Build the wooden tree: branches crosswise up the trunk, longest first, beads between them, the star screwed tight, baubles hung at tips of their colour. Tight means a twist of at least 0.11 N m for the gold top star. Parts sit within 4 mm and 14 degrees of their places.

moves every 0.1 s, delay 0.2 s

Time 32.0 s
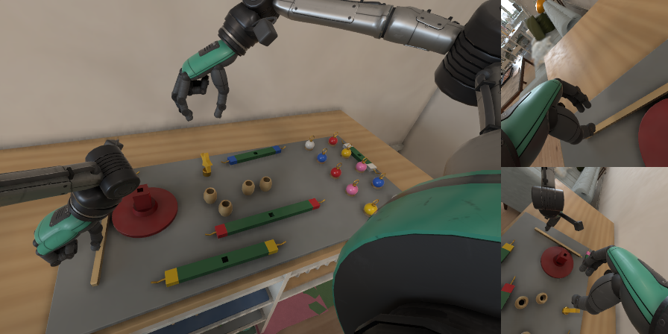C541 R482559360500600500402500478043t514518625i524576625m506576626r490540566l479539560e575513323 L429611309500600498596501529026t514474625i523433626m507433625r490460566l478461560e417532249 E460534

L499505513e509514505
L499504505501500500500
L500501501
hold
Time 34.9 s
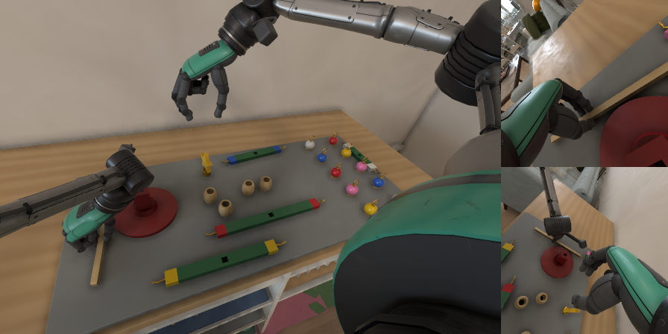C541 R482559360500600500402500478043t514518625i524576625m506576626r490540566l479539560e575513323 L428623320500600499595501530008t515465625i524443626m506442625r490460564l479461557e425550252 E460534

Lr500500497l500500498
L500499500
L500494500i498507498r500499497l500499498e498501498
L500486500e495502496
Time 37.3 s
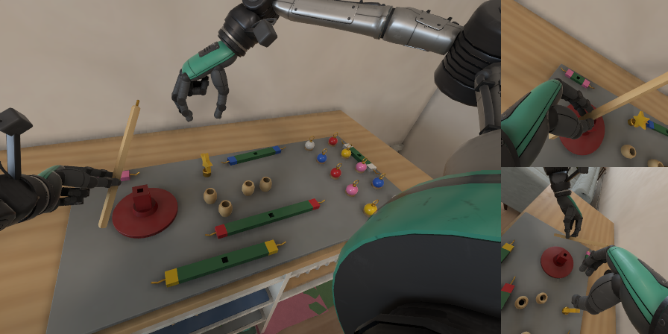C541 R481560360500600500402500478043t514518625i524576625m506576626r490540566l479539560e575513323 L437590334562554557577470444008t515465625i524443626m507442625r490457556l478459551e394556215 E460534

L504489510518513491500e498489504
L505489511517513491500e499471516
L504487511518512491500t503489497e502457526
L501486511518511492500e507466529
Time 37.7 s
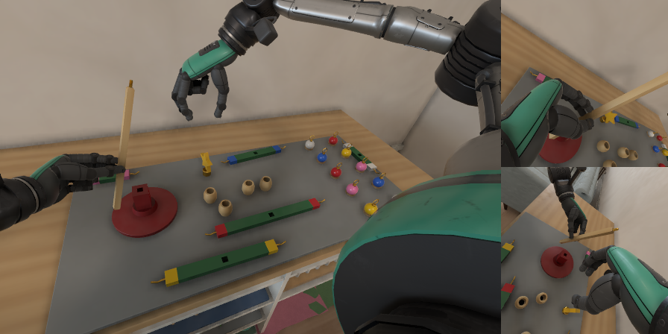C541 R482559359500600500402500478043t514518625i524576625m506576626r490540566l479539560e575513323 L440584338579530554560479423008t515465625i524443626m507442625r490457556l478459551e394555213 E460534

L504490508516513493500
L504495507513511494500
L502500504509507496500
L501503502504503498500
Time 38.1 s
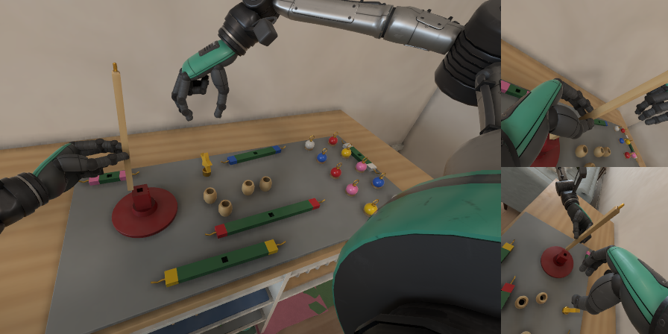C541 R482559360500600500402500478043t514518625i524576625m506576626r490540566l479539560e575513323 L442578342590507543543494410008t515465625i524443626m507442625r490457556l478459551e396542224 E460534

hold
L501500500
hold
L500500500
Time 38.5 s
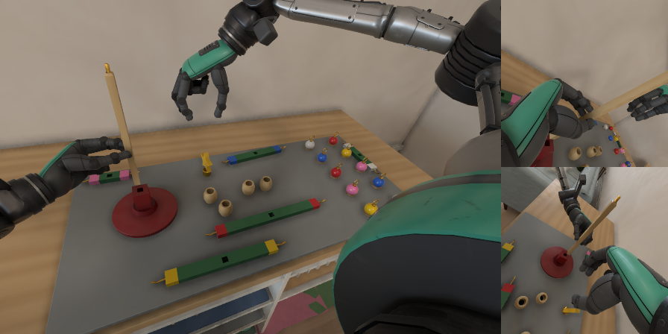C541 R482559359500600500402500478043t514518625i524576625m506576626r490540566l479539560e575513323 L443578343593501537537500407008t515465625i524443626m507442625r490457556l478459551e399544228 E460534

L500500500500500499500
L501499499500500498500
L501499499499500497500
L500501499498499496500
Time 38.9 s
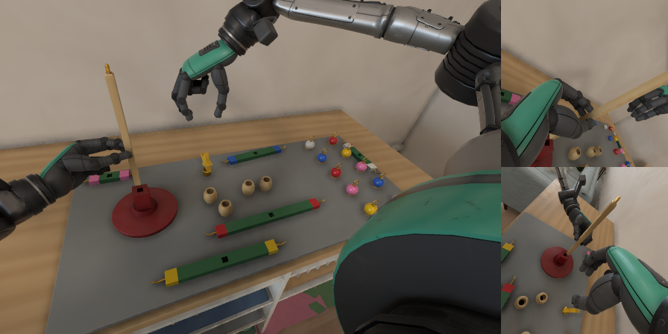C541 R482559360500600500402500478043t514518625i524576625m506576626r490540566l479539560e575513323 L443578343593500537537499407008t515465625i524443626m507442625r490457556l478459551e399545228 E460534

L500504500497499496500
L500503500498499497500
hold
hold
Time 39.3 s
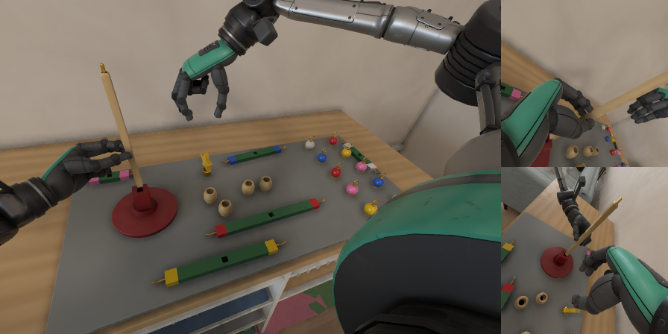C541 R482559360500600500402500478043t514518625i524576625m506576626r490540566l479539560e575513323 L443579343592496538538494408008t515465625i524443626m507442625r490457556l478459551e399546228 E460534

L501499499500500501500
hold
L500502499
L499506499500499500500
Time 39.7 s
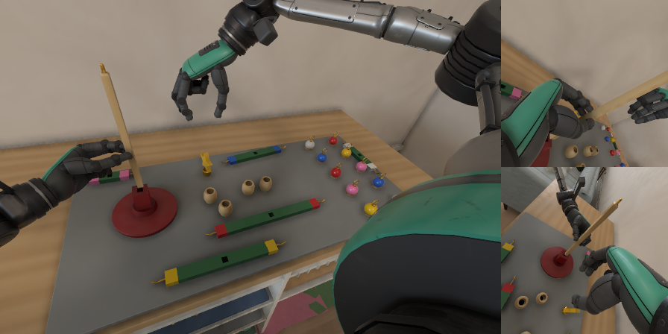C541 R482559360500600500402500478043t514518625i524576625m506576626r490540566l479539560e575513323 L443579343592496539538494408008t515465625i524443626m507442625r490457556l478459551e399546228 E460534

L500509500
L500509500
L500507500
L500506499
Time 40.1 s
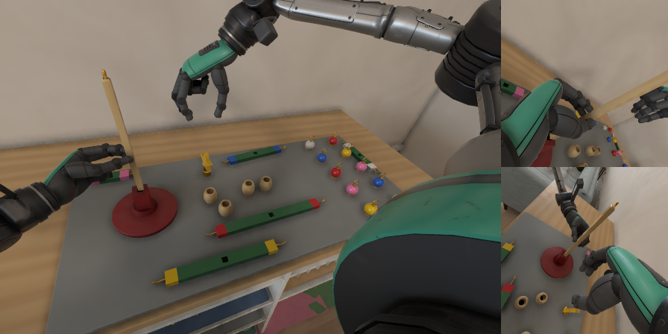C541 R482559360500600500402500478043t514518625i524576625m506576626r490540566l479539560e575513323 L443582343592496539539494408008t515465625i524443626m507442625r490457556l478459551e399547228 E460534

hold
hold
L500503500
Lt498489497
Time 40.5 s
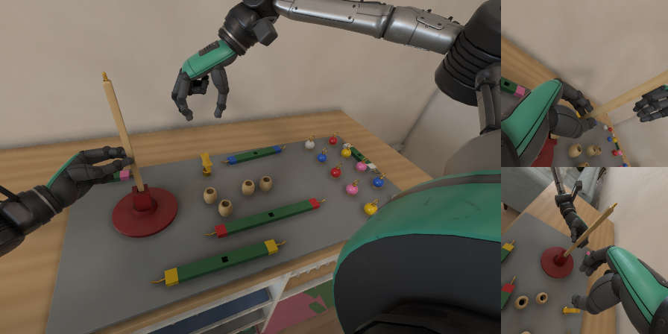C541 R482559360500600500402500478043t514518625i524576625m506576626r490540566l479539560e575513324 L443583343592496539539495408008t518465625i524443626m507442625r490457556l478459551e399549228 E460534

hold
L501498499500501501500
L502494499
L500493500
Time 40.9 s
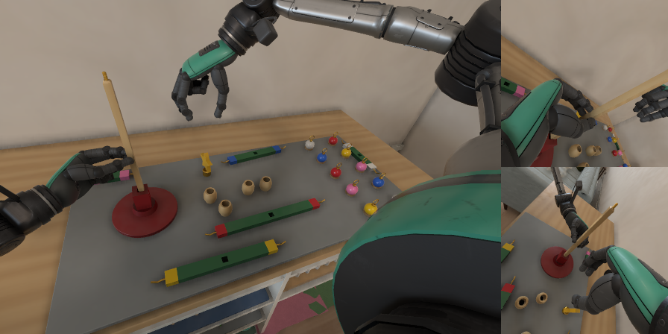C541 R482559360500600500402500478043t514518625i524576625m506576626r490540566l479539560e575513323 L443583343592496539539495408008t518465625i524443626m507442625r490457556l478459551e399549228 E460534

L498494501499500500500
hold
hold
hold
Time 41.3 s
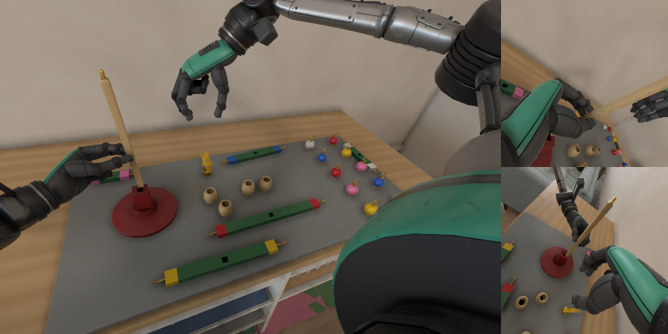C541 R482559359500600500402500478043t514518625i524576625m506576626r490540566l479539560e575513323 L443581343592497539539494408008t516465625i524444626m507441625r490457556l478459551e399547228 E460534

L502497500499501500500
L502495499498501500500
L501496499496501499500
L499498500495500499500
hold
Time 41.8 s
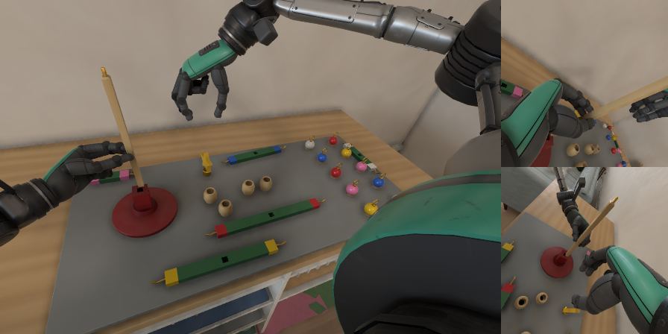C541 R482559359500600500402500478043t514518625i524576625m506576626r490540566l479539560e575513323 L444580343592497538538493408008t516465625i524444626m507441625r490457556l478459551e399545228 E460534

hold
hold
hold
L501500499t499489496i499506498m499504499
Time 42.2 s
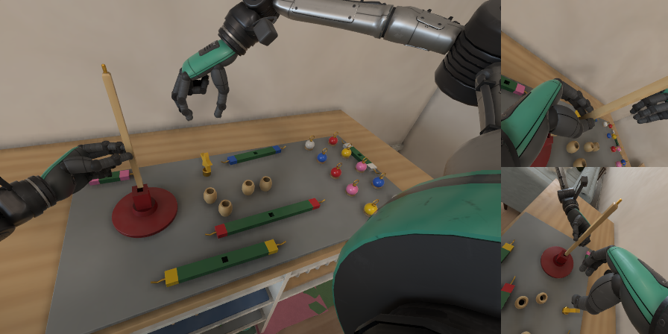C541 R482559360500600500402500478043t514518625i524576625m506576626r490540566l479539560e575513323 L444580343592498538538488408008t516465625i524444626m507441625r490457556l478459551e398543228 E460534

L501503499
L499506500500500499500
L499508500
L500509500
